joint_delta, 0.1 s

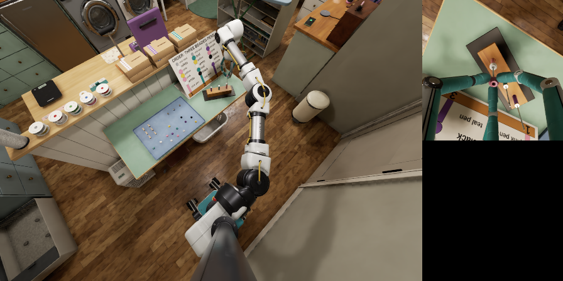R joints 108 54 -87 45 86 -103 -100, 639 -648 173, 0 0 -100, -2 100 0, 11, tips 0 -11 199, 10 7 199, -11 7 200. Torso joints 253. Base. Camera 131 -48 950, 27 -23 -93, -66 -75 0

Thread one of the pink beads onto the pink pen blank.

R477513505521503519509489t500503499i491497497m509496497 B500500500
